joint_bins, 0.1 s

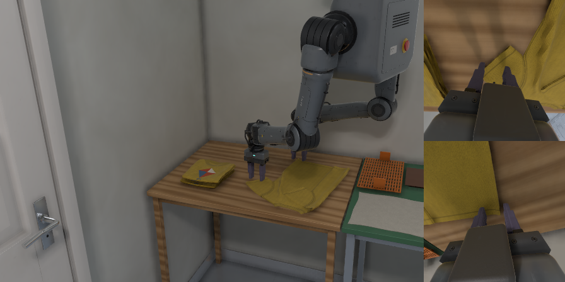R joints -5 2 -4 87 -15 -82 -79, 391 -214 29, 0 0 -100, 99 14 0, 40. L joints 7 -1 -25 73 -11 -81 -46, 423 68 29, 0 0 -100, -99 -14 0, 42. Torso joints 598. Base. Camera -598 1405 841, 64 -68 -36, -74 -68 -5

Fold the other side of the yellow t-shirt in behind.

129 128 127 125 129 130 128 109 129 128 128 124 128 131 128 114 128 128 128 128
